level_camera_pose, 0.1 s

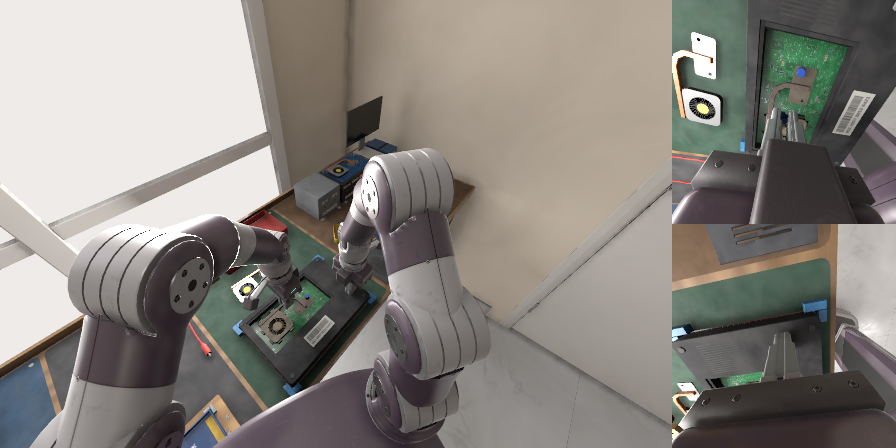R 42 642 385, 0 100 0, 75 0 -66, 0. L -132 619 335, 0 100 1, 75 1 -66, 11. Base. Camera 1485, 0 71 71, 100 0 0
R510660346500600500575500434000 L467655334500600501575501434011 B500500500

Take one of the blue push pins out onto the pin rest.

R510662346500600500575500434000 L454653338500600501575501434000
